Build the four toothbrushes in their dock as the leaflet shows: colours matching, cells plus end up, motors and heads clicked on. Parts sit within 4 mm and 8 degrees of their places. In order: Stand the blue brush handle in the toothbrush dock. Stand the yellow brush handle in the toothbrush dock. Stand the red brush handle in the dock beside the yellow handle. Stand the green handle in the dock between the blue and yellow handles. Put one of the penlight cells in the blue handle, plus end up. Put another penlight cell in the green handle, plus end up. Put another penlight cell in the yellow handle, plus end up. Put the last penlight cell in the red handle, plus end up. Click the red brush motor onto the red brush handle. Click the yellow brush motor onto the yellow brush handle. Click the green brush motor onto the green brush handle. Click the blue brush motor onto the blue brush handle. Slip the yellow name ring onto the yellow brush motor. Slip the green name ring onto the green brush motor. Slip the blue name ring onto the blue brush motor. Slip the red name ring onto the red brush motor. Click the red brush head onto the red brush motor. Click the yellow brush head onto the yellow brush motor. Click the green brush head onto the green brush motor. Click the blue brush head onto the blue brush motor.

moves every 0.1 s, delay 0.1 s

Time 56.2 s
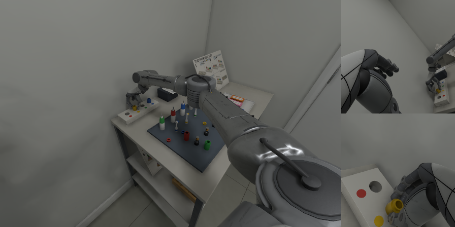C537 R440619428496600498403496525023t515530634i526569635m506570635r489547560e525555361 L382540305521575562471566430103t509510633i525388635m506387635r489387631e370603236 E468537

R508480493500499500500t499493500i500508500m500508500r500499503
R516475488500497500500t499493500i500509500m500508500r500499506
R527475480500496500500t499495500
R537478472500496499500i499503500r500499506e553481502 Le501501501
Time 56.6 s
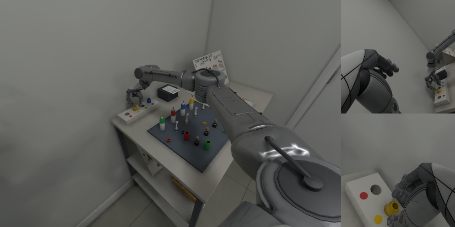C537 R444610425496600498403496523037t514524634i526577636m506578635r489546564e533550362 L382541305521575562471566430103t509510633i525388635m506387635r489387631e370603236 E468537

R543482468500496499500r500498505e557481497
R544484467500496500500r500498504e553484495
R545487467499496499500e550486491
R545488467499496499500r500500501e548488488
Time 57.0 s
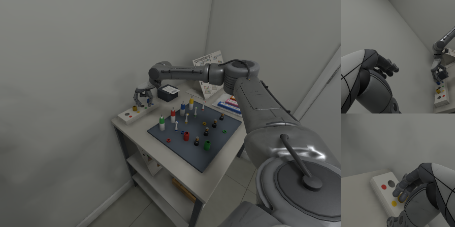C537 R461603412497600500402497517040t514523634i525578636m506579635r489544570e557542361 L382541305521575563471566430103t509510633i525388635m506387635r489387631e370603236 E468537

R544489467499496499500r500500501e546488485
R544490466499496499500e543488483
R545491466499496499500e542487480
R545491466499496499500
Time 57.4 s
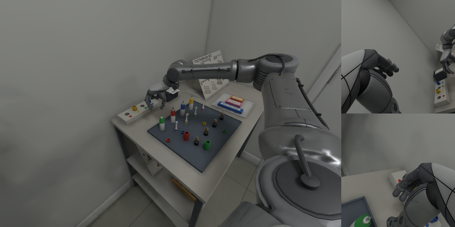C537 R483598397498600501401498511040t514523634i525578636m506579635r489544571e584534352 L382540305521575562471566430103t509510633i525388635m506387635r489387631e370603236 E468537

R545492466499496499500
R544493467499496499500
R544495467499496499500
R544497467499496499500
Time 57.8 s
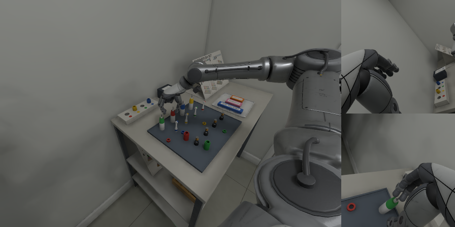C537 R499596385498600501400498507040t514523634i525578636m506579635r489544571e597530343 L382540305521575562471566430103t509510633i525388635m506387635r489387631e369603236 E468537

R541501469499496499500
R535505473499496499500
R524514481499496499500
R513522490
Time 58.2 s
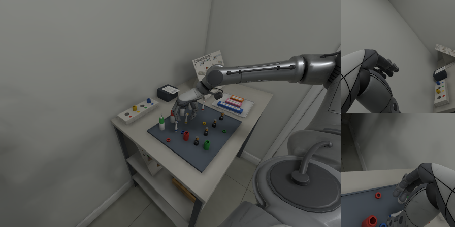C537 R515597373499600501400499501040t514523634i525578636m506579635r489544571e610524329 L382540305521575562471566430103t509510633i525388635m506387635r489387631e369603237 E468537

R505530496
R501533498
R500526499
R501515499
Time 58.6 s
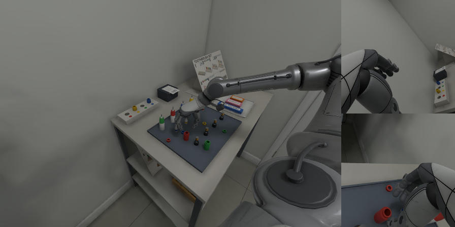C537 R517610371500600500400500500040t514523634i525578636m506579635r489544571e611527329 L382541305521575562471566430103t509510633i525388635m506387635r489387631e369603236 E468537

R500506498
hold
hold
hold
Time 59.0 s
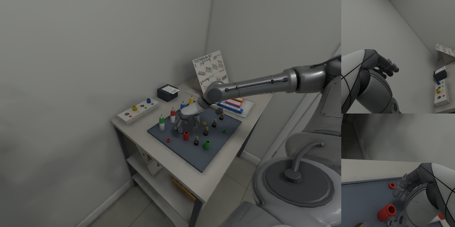C537 R517613371500600500400500500040t514523634i525578636m506579635r489544571e610528331 L382540305521575562471566430103t509510633i525388635m506387635r489387631e369603236 E468537

hold
hold
R499499500
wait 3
R500507499e497502504
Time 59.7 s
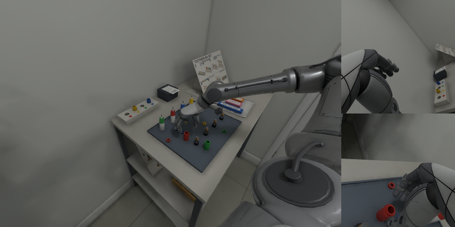C537 R517613372500600500400500500040t514523634i525578636m506579635r489544571e610528331 L382541305521575562471566430103t509510633i525388635m506387635r489387631e369603236 E468537

R501514499e495503506
R500516499
R500513498
R500508498
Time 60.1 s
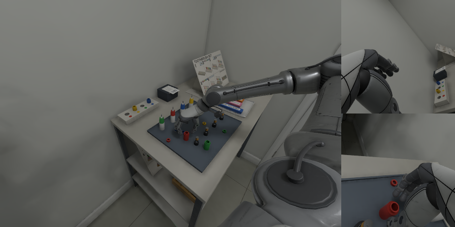C537 R517618372499600500400499500040t514523634i525578636m506579635r489544571e609530333 L382540305521575562471566430103t509510633i525388635m506387635r489387631e369603236 E468537

hold
hold
hold
R500499499t501503500i500496500m500496500
Rt501505500i500495500m500495500
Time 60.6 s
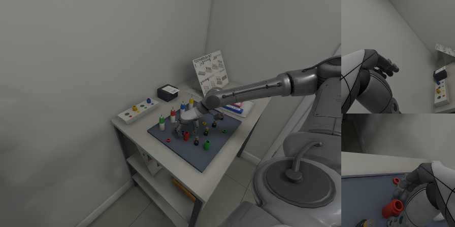C537 R517620372500600500400500500040t514523634i525578636m506579635r489544571e609530333 L382540305521575562471566430103t509510633i525388635m506387635r489387631e369603236 E468537

Ri500495500m500495500
Rt501504500i500495500m500495500
Rt501504500i500495500m500495500
Ri500495500m500495500
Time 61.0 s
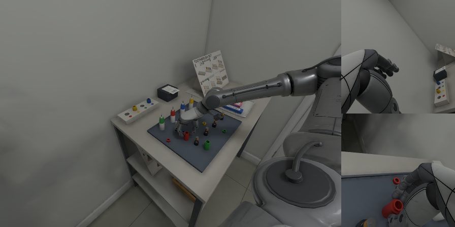C537 R517620372500600500400500500026t515529634i525571636m506571636r489544571e609530333 L382540305521575562471566430103t509510633i525388635m506387635r489387631e369603236 E468537

Rt501504500i500494500m500495500
R500498499t501504500i500494500m500495500
R500493499t500499500i500500499m500494500
R500485499t500503499i500497499m500499499
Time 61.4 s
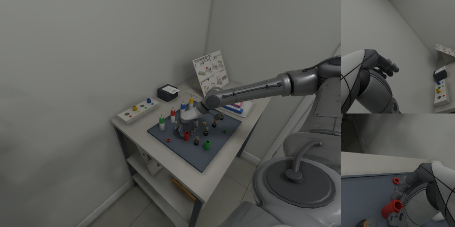C537 R517619372499600500400499500021t515529635i526567636m506566636r489544571e609530332 L382540305521575562471566430103t509510633i525388635m506387635r489387631e369603236 E468537

R500471498t501510498i499495498m500498498r500500498
R500458498t501513497i499494499m500498498r500500497
R500449499t501510498r500500497
R499447499t501510497i499493498m500496498r500500497
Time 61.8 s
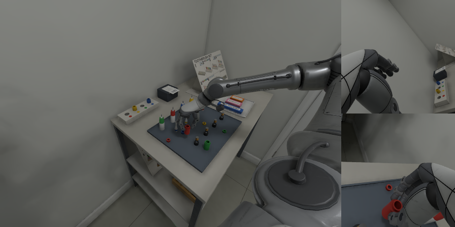C537 R517606372499600500400499500020t515531634i526567636m507566635r489544569e611526329 L382540305521575562471566430103t509510633i525388635m506387635r489387631e369603236 E468537

R498453499t501511497i499492498m500495498r500500497
R496462501t501513497r500500497
R485475507t501514496i499491497m500495498r500500497
R472486514t501512497i499492498m500496499r500501497
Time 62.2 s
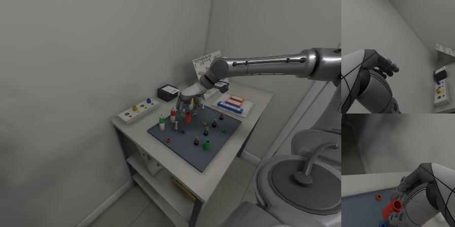C537 R515588373499600501400499500019t515531634i526567636m507566635r489544566e612521326 L382540305521575562471566430103t509510633i525388635m506387635r489387631e369603237 E468537

R460495521t501510498i499493498r500501497e469510535
R453502523t501510498m500497499r500501497
R449505524t501512497i498492497m500496498r500501498
R449507524t501514496m500495498r500501498
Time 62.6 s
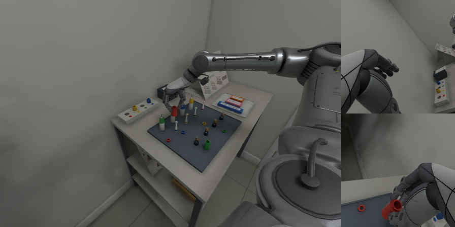C537 R498587382500600499400500500020t515531634i526567636m507566635r489545562e601525339 L382540305521575562471566430103t509510633i525388635m506387635r489387631e369603236 E468537

R450508524t501515496i498492497r500501499
R451509524t501515496r500501499e451514529
R451510525t501514496i498491497e450514525
R451511525e448515522
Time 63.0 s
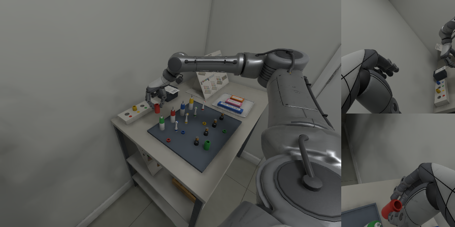C537 R474592394500600499400500500019t515531634i526567635m507566635r489546560e576533355 L382541305521575562471566430103t509510633i525388635m506387635r489387631e370603236 E468537

R451512524e445515519
R451512524e444516515
R451514525e440518512
R452515525e438519508
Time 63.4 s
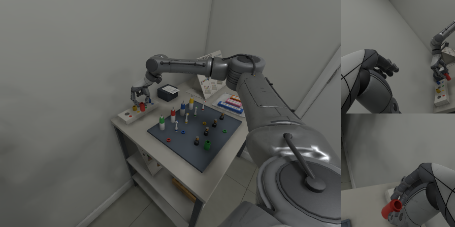C537 R453597405500600499400500499019t515531634i525567635m507566635r489546560e553540361 L382540305521575562471566430103t509510633i525388635m506387635r489387631e370603236 E468537

R453517524e434518504
R454519523
R461521519
R471523514
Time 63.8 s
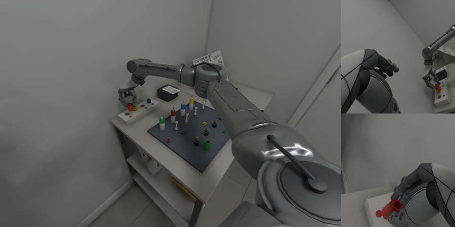C537 R434606414500600498400500499019t515531634i525567635m507566635r489546560e526547361 L382541305521575562471566430103t509510633i525388635m506387635r489387631e370603236 E468537

R485519508
R497515503
R502507501t501512497i499492498m499497499
R502502499t501510497i499493498
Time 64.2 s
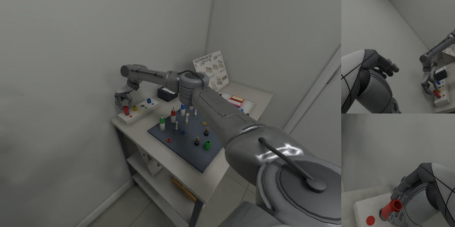C537 R430612417500600499400500500019t515531634i525567635m507566635r489546560e518551359 L382541305521575562471566430103t509510633i525388635m506387635r489387631e370603236 E468537

Rt501510498
Rt501510498m500497499
Rt501510498
hold
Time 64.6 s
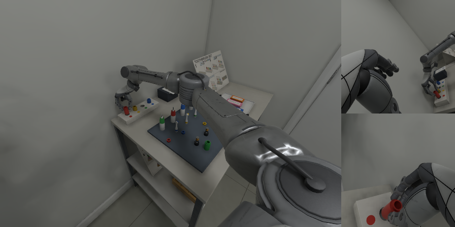C537 R430612417500600500400500500020t515531634i526567636m506566635r489546560e518552359 L382541305521575562471566430103t509510633i525388635m506387635r489387631e370603236 E468537

R502499498
R503499498
hold
R502498498
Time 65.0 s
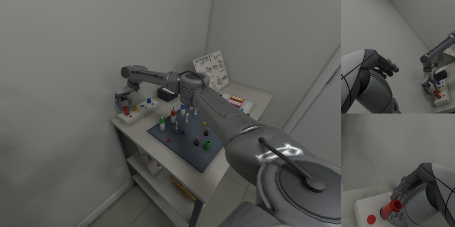C537 R430612417500600500400500500020t515531634i526567636m506566635r489546560e519552360 L382541305521575562471566430103t509510633i525388635m506387635r489387631e370603236 E468537

hold
hold
R501499499499500500500
R501499499498500501500
